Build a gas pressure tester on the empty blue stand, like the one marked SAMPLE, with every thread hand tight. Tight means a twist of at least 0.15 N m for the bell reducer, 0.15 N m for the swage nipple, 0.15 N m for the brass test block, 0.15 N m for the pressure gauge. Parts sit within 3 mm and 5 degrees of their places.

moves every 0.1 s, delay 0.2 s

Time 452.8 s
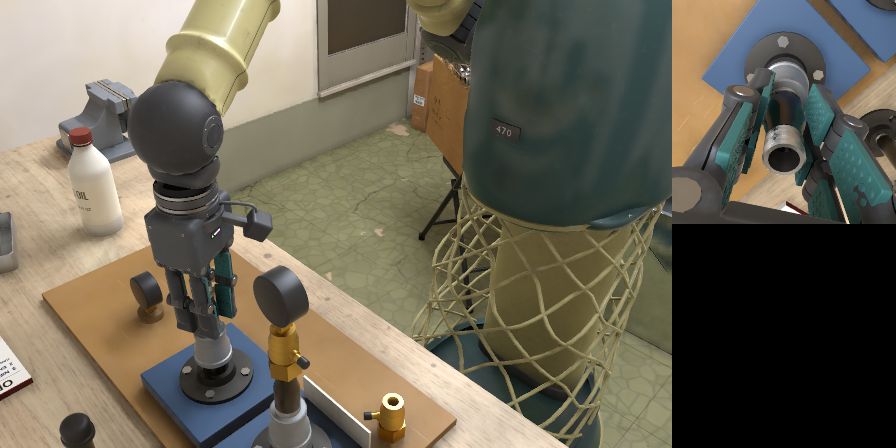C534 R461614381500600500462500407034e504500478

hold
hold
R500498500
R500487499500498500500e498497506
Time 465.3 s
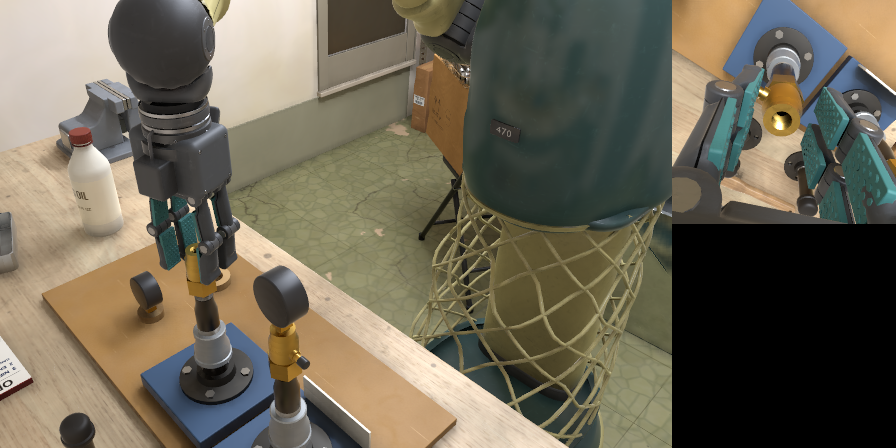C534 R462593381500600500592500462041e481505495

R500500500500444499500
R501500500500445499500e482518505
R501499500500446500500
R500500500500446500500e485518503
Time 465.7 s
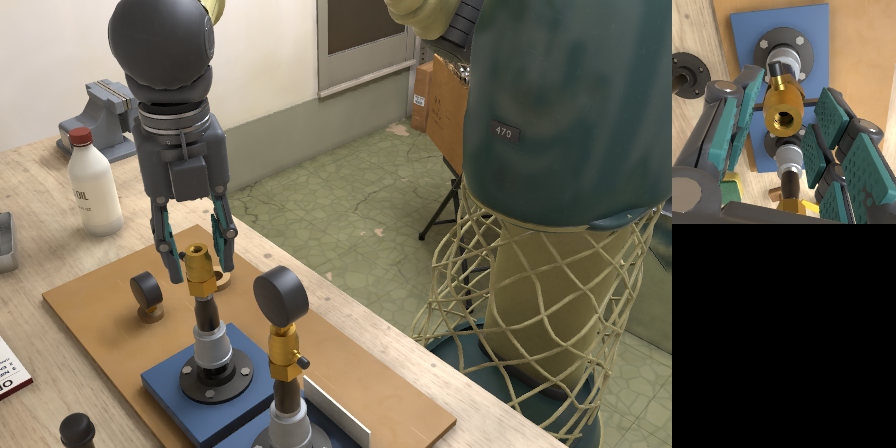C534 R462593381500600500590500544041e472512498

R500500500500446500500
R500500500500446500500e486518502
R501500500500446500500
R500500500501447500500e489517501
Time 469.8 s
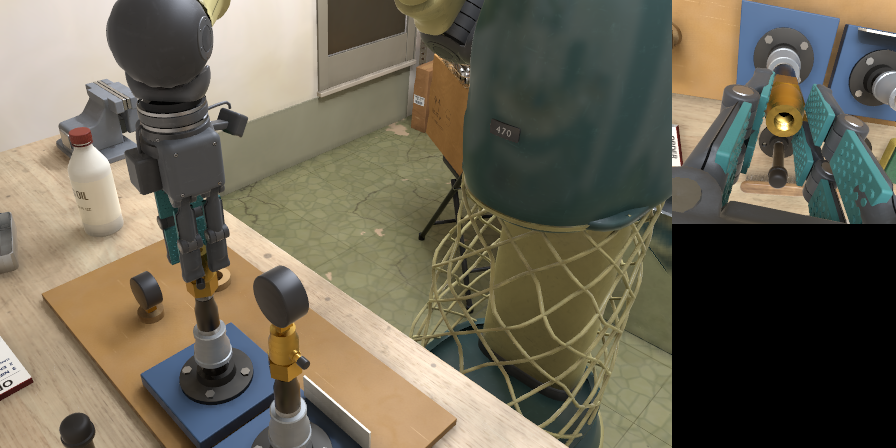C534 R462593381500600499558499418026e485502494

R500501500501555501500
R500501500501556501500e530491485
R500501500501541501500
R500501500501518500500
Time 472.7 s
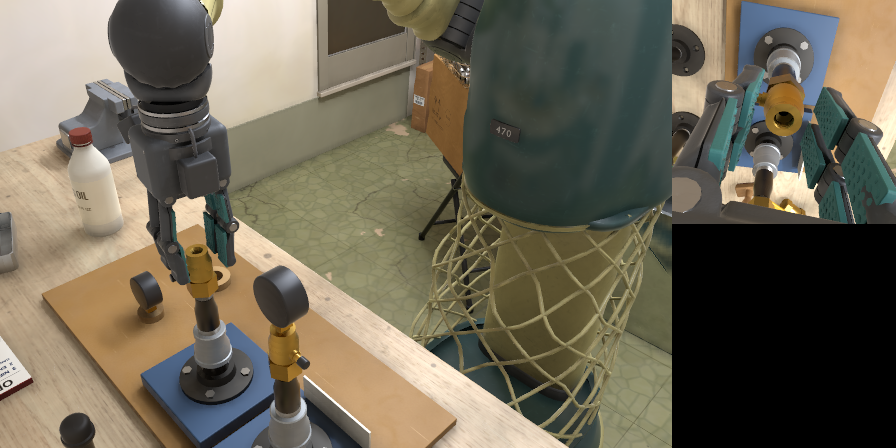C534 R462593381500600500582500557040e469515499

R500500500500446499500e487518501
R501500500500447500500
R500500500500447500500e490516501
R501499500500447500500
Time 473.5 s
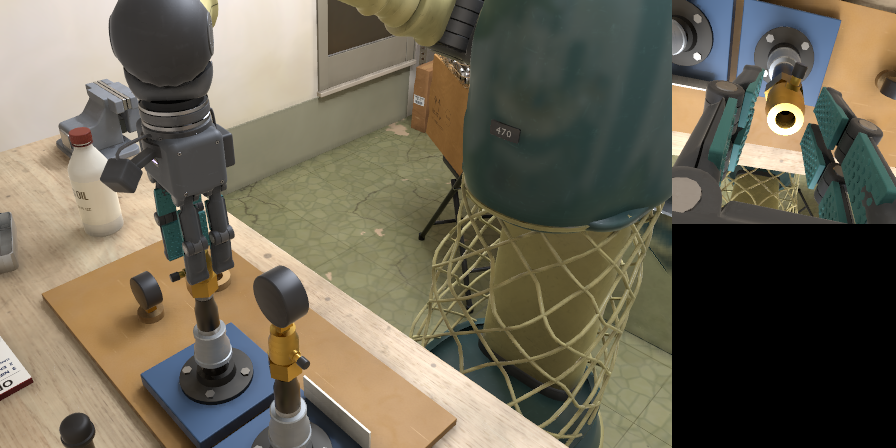C534 R462593381500600500432500573040e459529501

R501500500500474500500
R500500500500492500500
hold
hold
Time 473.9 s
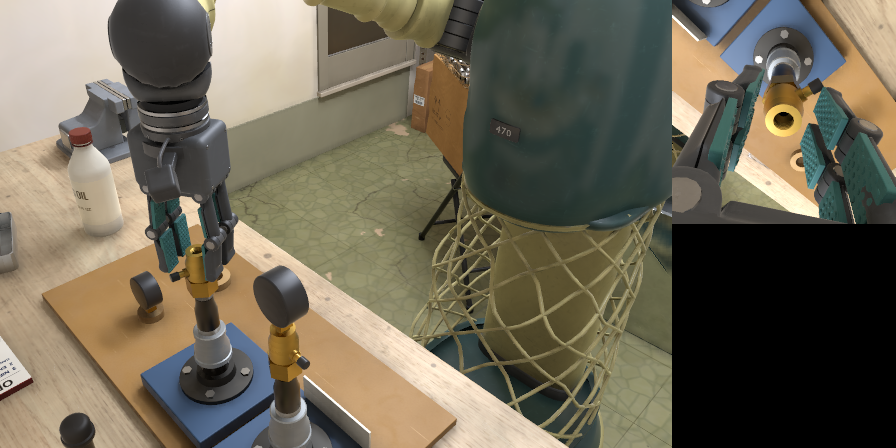C534 R461593381500600500404500528040e456536501

hold
R500500499500500500460
R501500500
R501500500
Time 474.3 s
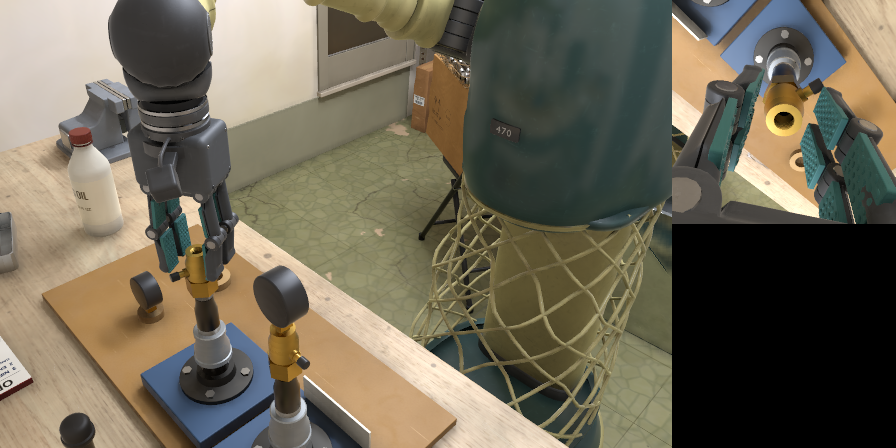C534 R461593381500600500404500528040e456536501

hold
R501500500500501500500
R501500500500516500500e501499499
R501500500500537500500e508485499
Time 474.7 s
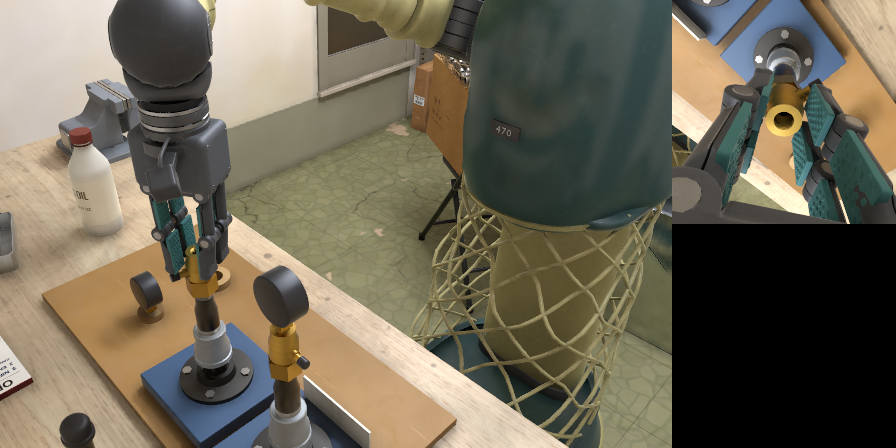C534 R461593381500600500404500529026e456536501

R501500500500549500500e514474499
R501500500500553500500
R501500500501553500500
R501500500501553500500e510485497
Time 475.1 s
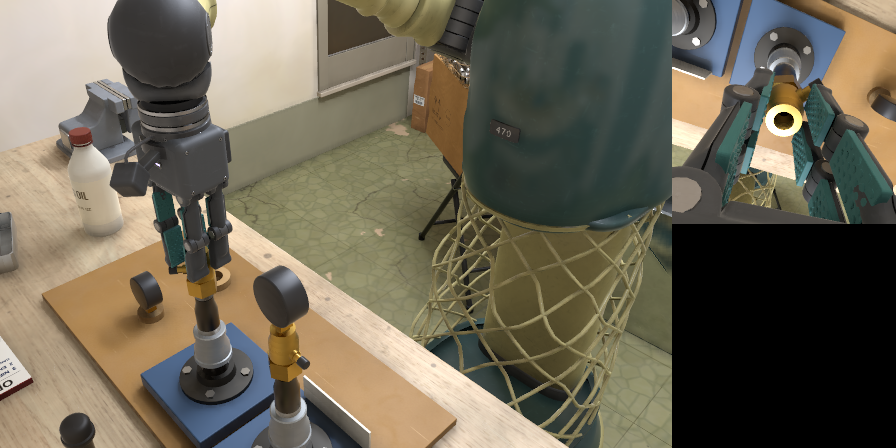C534 R461593381500600500434500575026e459530501

R501500500501553501500
R501500500501553501500
R501501500500553500500e512485497
R501501500500554500500
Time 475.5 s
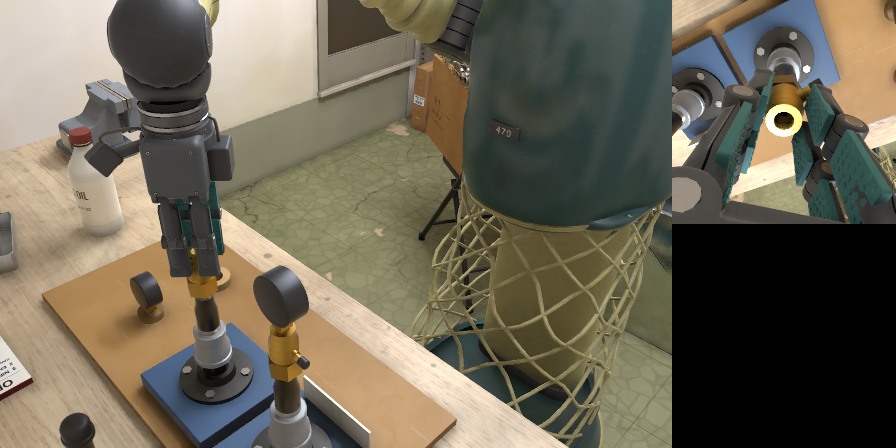C534 R461593381500600500508500600026e463522500

R500501500501555500500e514485495
R501501499501556500500
R501501500501556501500e517483494
R501501500500555501500
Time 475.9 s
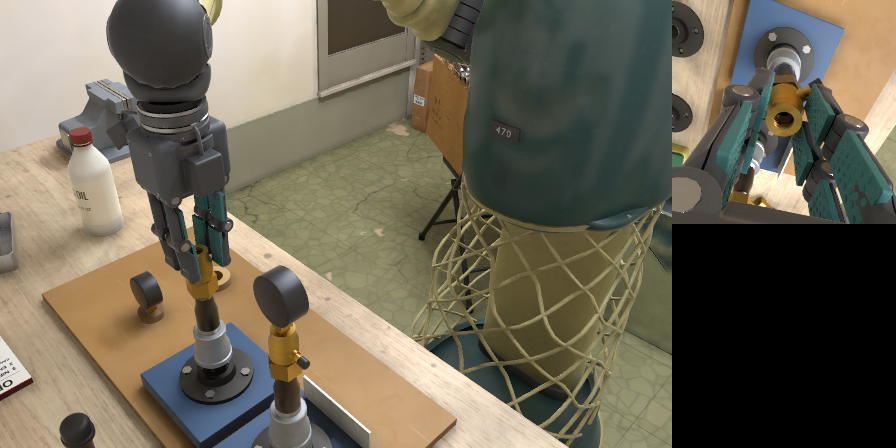C534 R461593381500600500578500563026e469515499

R500501500500555500500
R501501500500556500500e521483492
R501501500501556501500
R500501500501556501500e523485490
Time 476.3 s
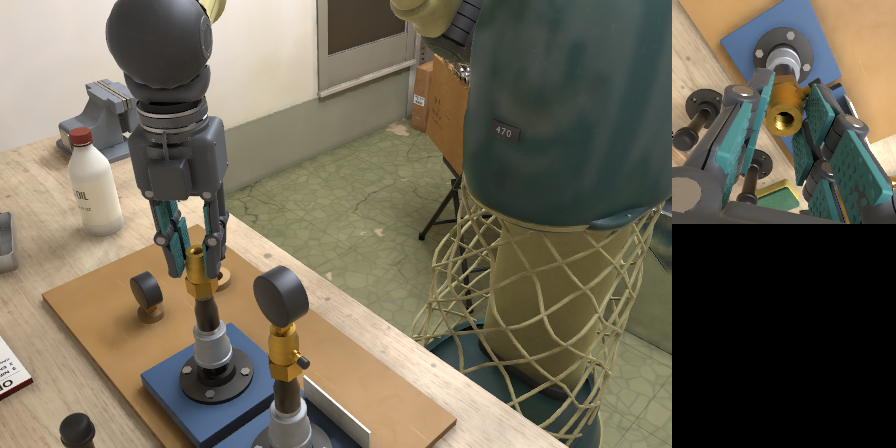C534 R461593381501600500599499484026e477507497

R500501500501555501500
R500501500501555501500
R500501500501556501500e528487488
R500501500501556501500
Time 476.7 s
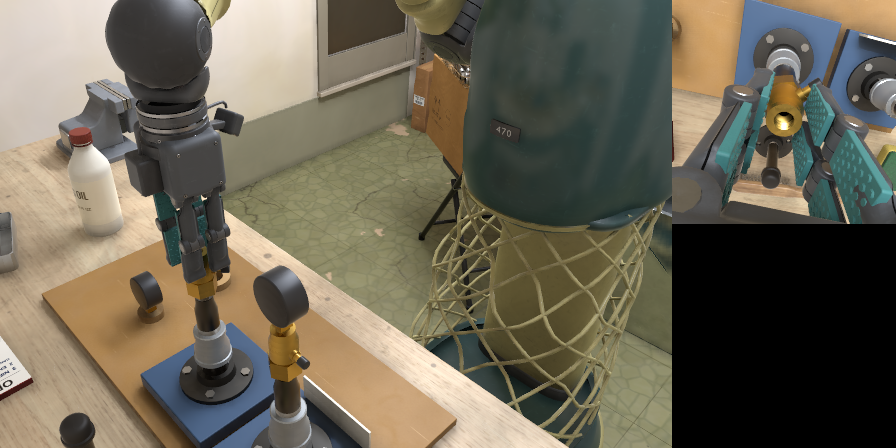C534 R462593381501600500555499416026e487501493

R500501500501555501500
R500501500501556501500e530491485
R500501500501547501500
R500501500501525501500
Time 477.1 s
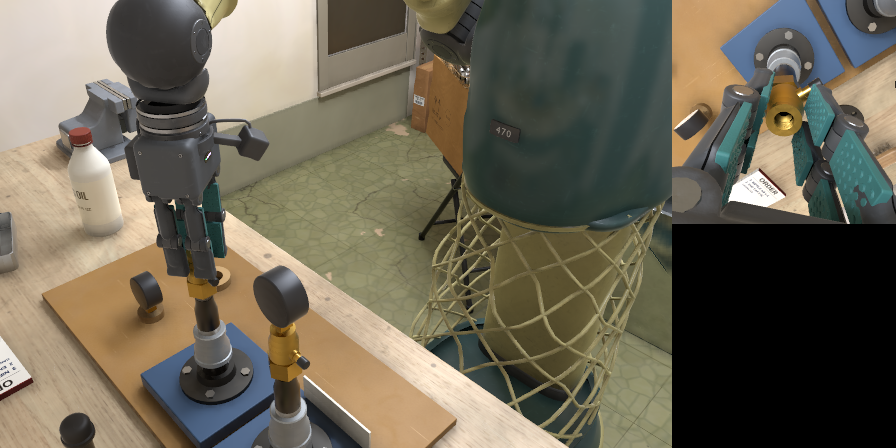C534 R462593381500600500474500403026e499495487

hold
R500501500500501500500
hold
hold
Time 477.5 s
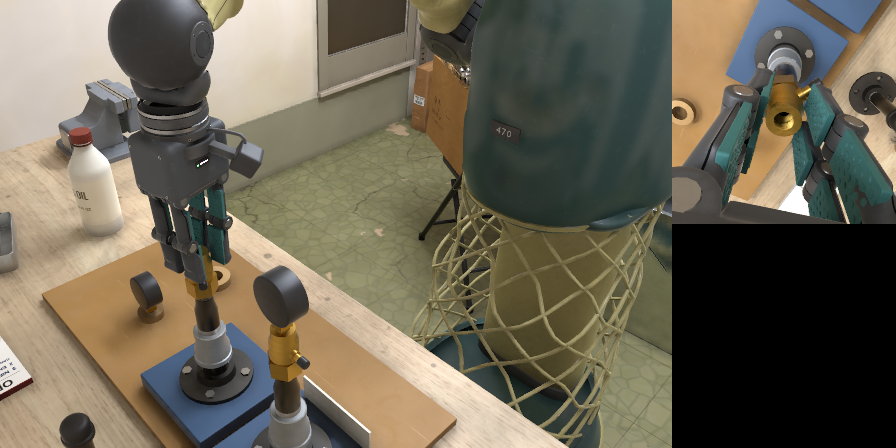C534 R462593381500600500444500417026e506493484

R500501500500499500515
hold
hold
hold
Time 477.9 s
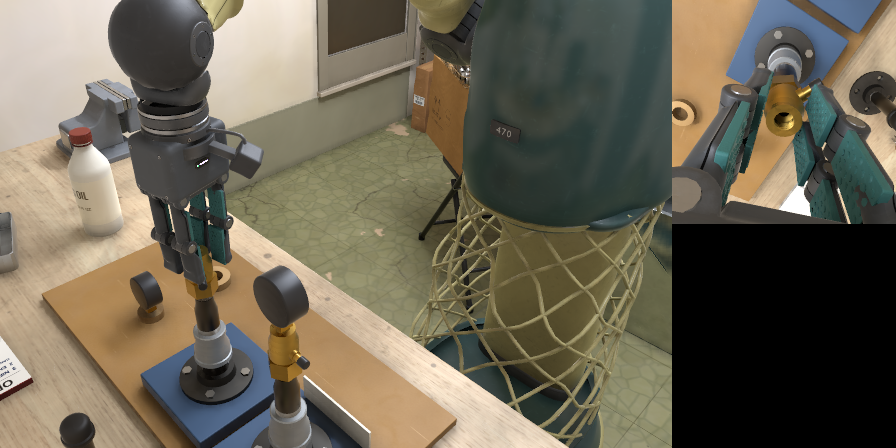C534 R462593381500600500444500417028e506493484

R500499500500491500500
R500500500500470500500
R500500500500452499500e472508513
R500500500500445499500
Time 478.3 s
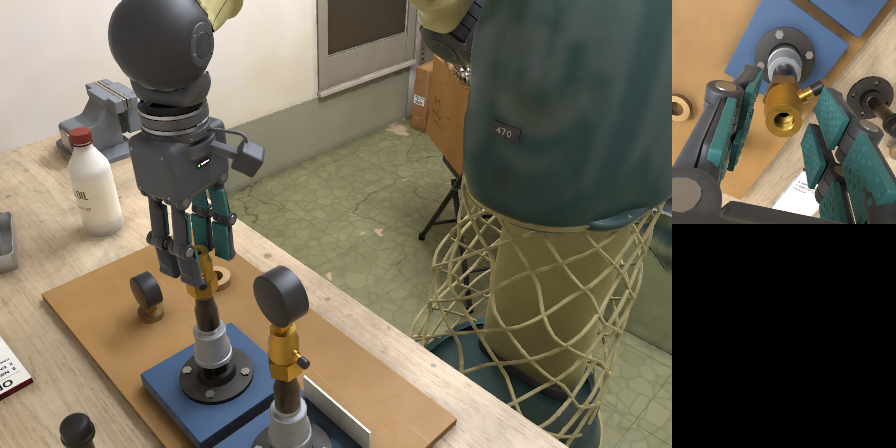C534 R462593381500600500453500412041e505494484

R500500500500444500500
R502500499500444500500e471513512
R502500499500445499500
R499500500500445499500
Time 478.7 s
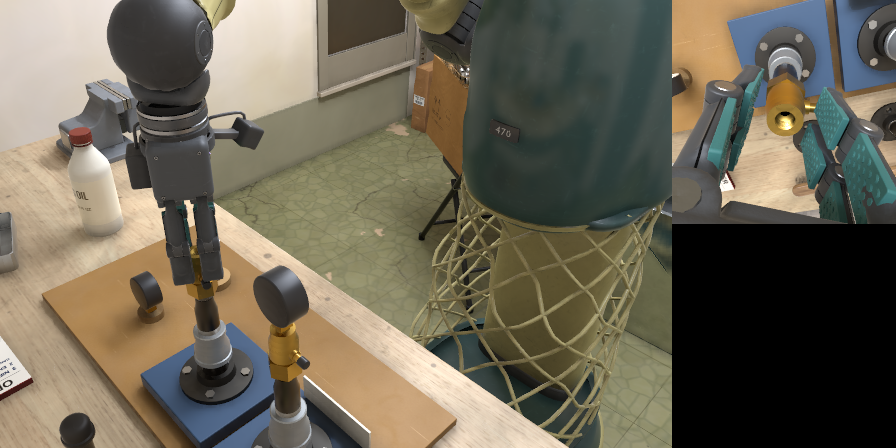C534 R462593381500600500533500406041e494497490

R499500501500444500500e475516510
R501499500500445500500
R501500500500445499500
R500500500500445499500e478518507
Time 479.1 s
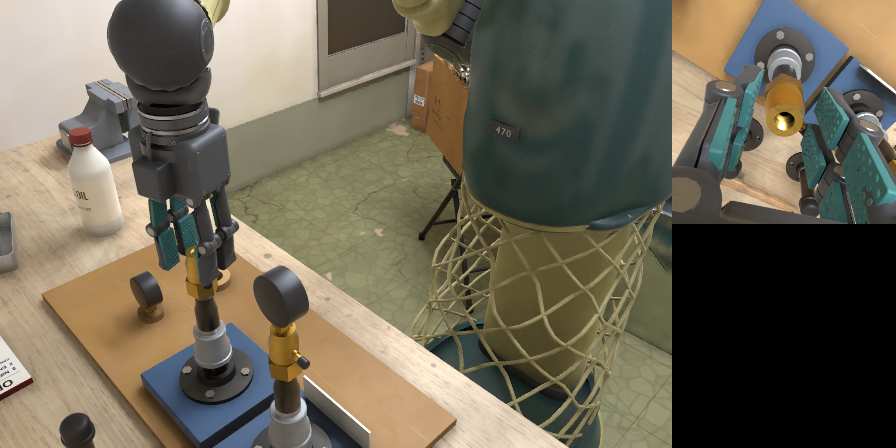C534 R461593381500600500592500461041e482504495

R501501500500445500500
R500500500500445500500e481519506
R501499500500445500500
R500500500500444499500
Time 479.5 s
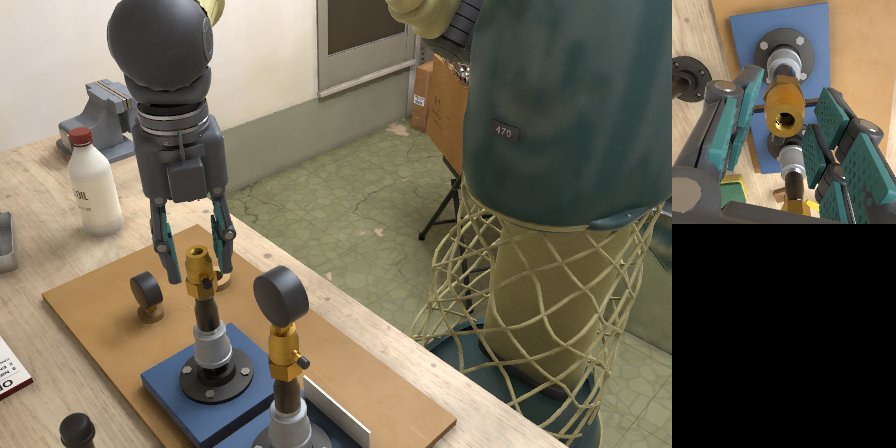C534 R461593381500600500591500541041e473511498

R501500500500445499500e485518503
R501500500500446500500
R500500500500447500500e487517502
R501500500500447500500
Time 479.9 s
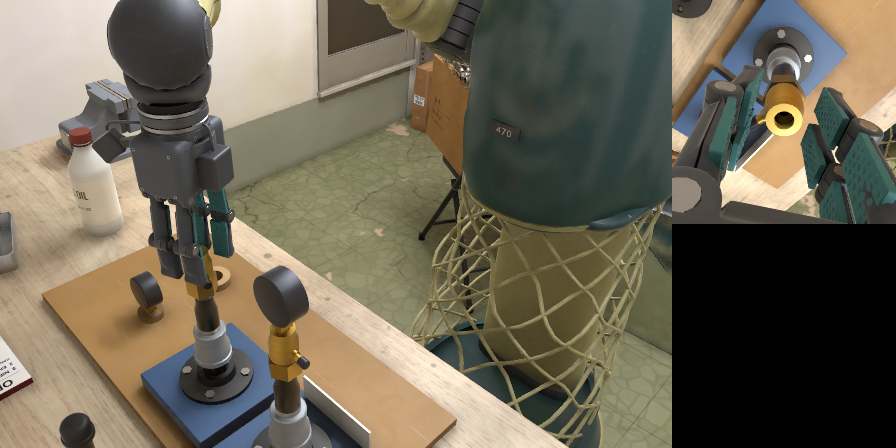C534 R462593381500600500531500595041e466519500

R500500500500447500500e489517501
R500500500500447500500
R500500500500448500500e491516500
R501500500500448500500
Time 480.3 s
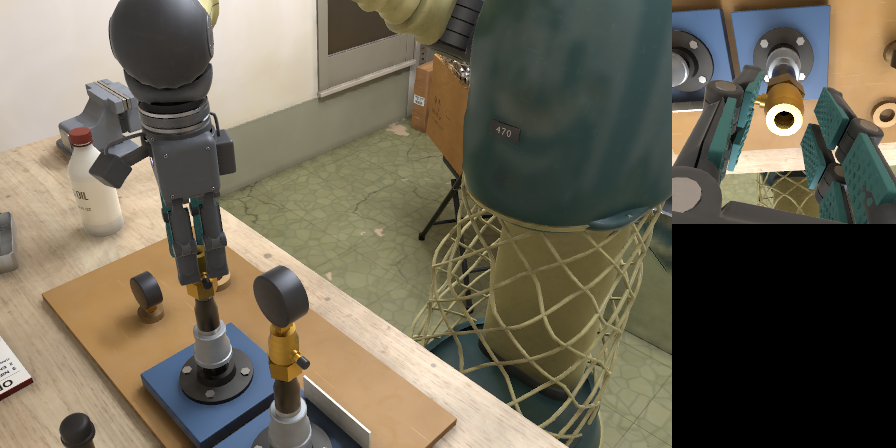C534 R461593381500600500453500588041e461526501

R501500500500450499500e493513499
R500500500500467500500
R500500500500487500500
hold
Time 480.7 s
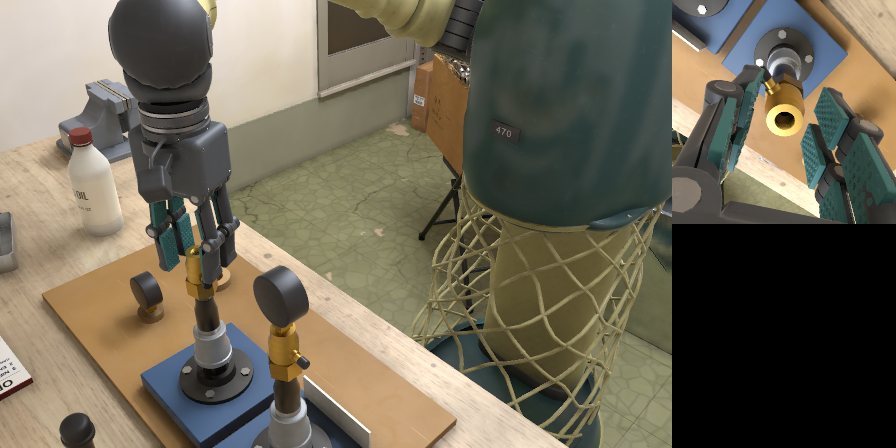C534 R462593381500600500408500540041e458532501

hold
R501500500500501500460
hold
R500500500
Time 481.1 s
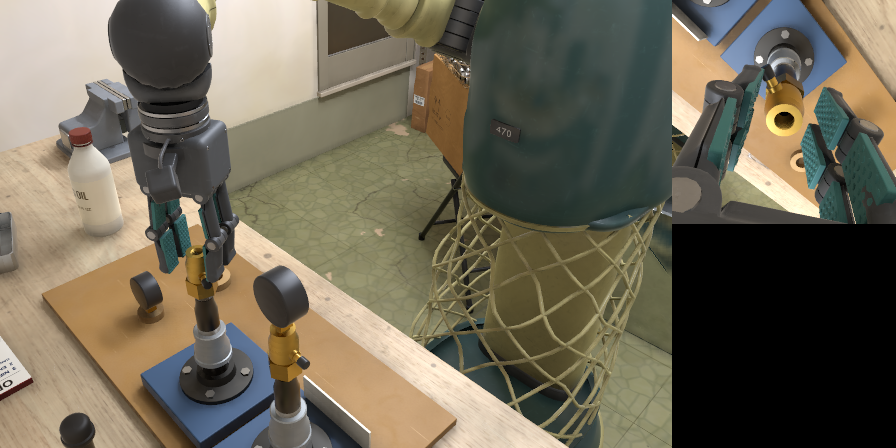C534 R461593381500600500404500529041e457532501

hold
R501500499501502500500
R501500499501520500500e503497498
R501500500500540501500
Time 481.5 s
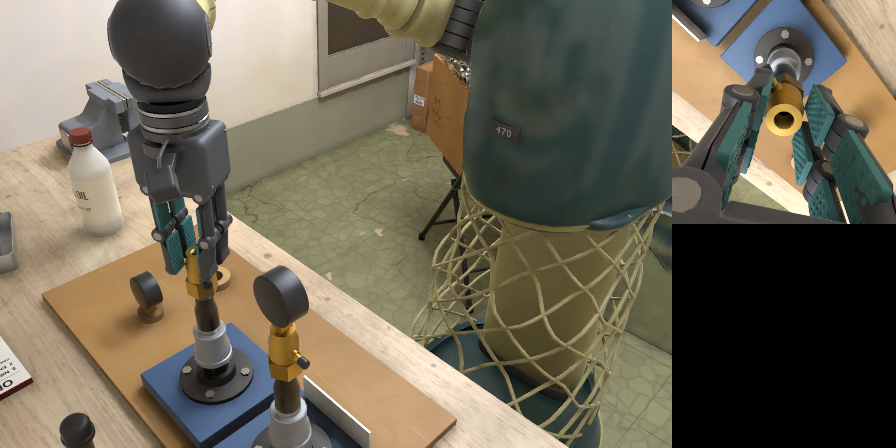C534 R461593381500600500405500530026e457532501

R501500500500551501500e506488500
R500500500500553501500
R500500499500553500500
R501500500500553501500e510485498
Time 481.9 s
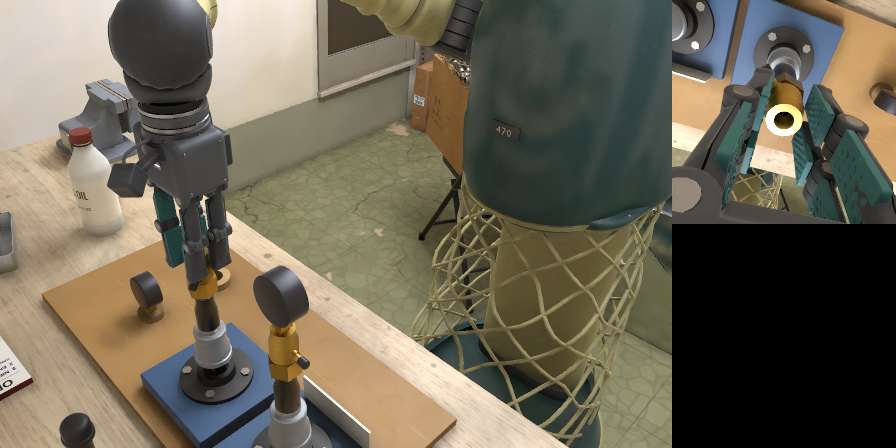C534 R461593381500600500430500571026e459529501

R501501499500553501500
R500501500500553500500
R500501500500553500500e512484497
R501501500501554501500
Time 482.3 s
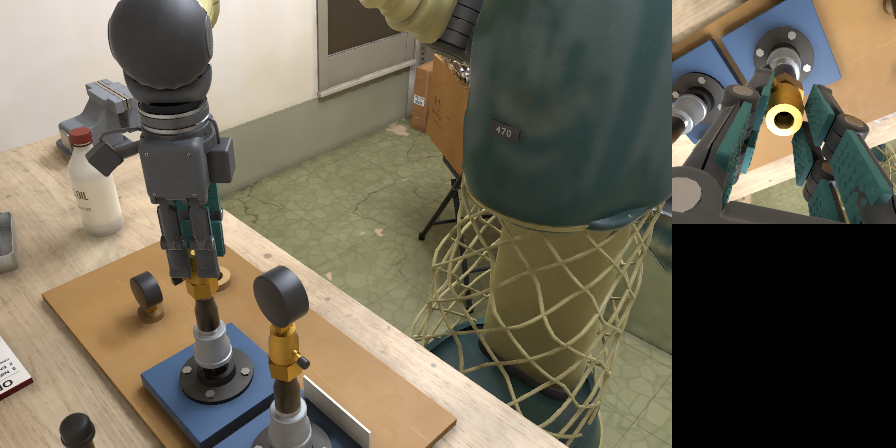C534 R461593381500600500512500599026e463522500

R501501499501555501500e515484496
R501501500500556501500
R500501500500556500500e516484495
R500501500500556500500
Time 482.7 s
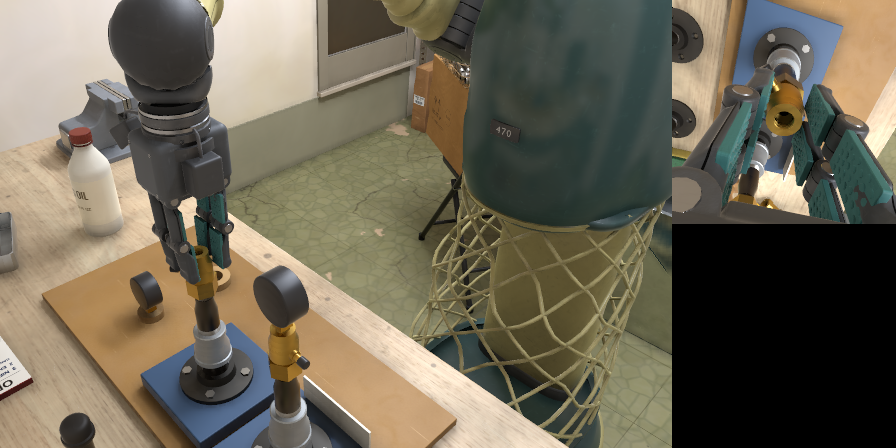C534 R462593381500600500581500559026e469515499

R501501500500555500500e519483493
R501501500501555501500
R501501500501556501500e522484491
R501501500501556501500
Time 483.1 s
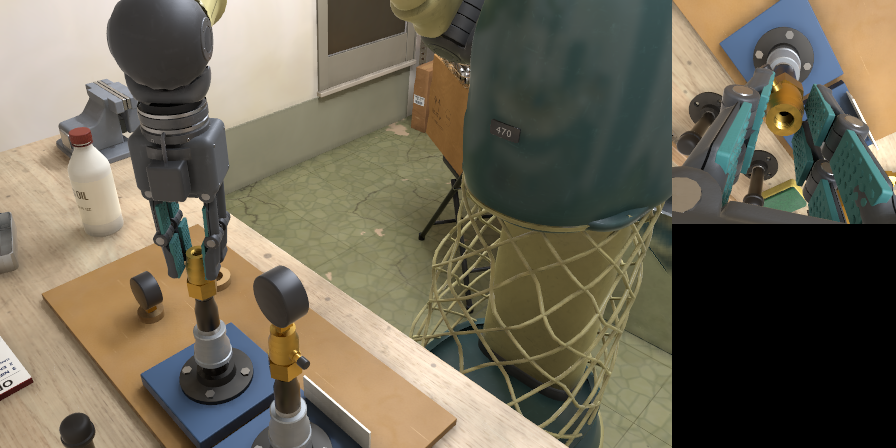C534 R462593381500600500598500480026e477508497

R500501500500555501500
R501501500500555501500e526486489
R501501500501556501500
R500501500501556500500
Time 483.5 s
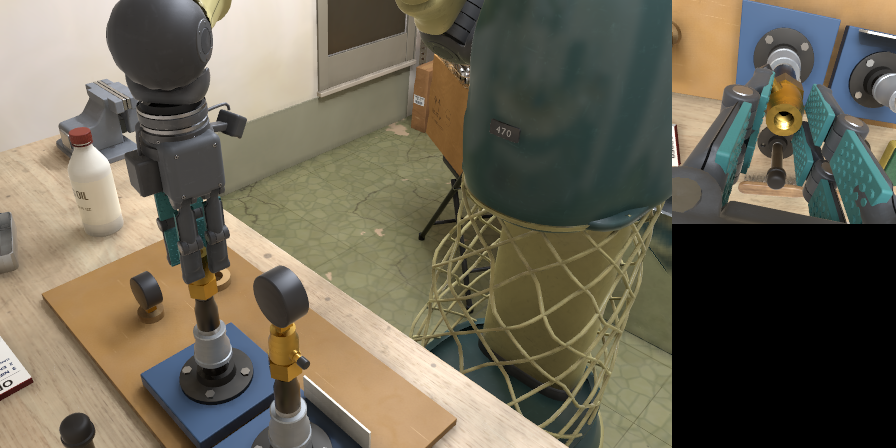C534 R462593381500600500550499414026e487501493

R501501500501553501500e527490486
R501501500501548501500
R500501500501541501500
R500501500501533500500
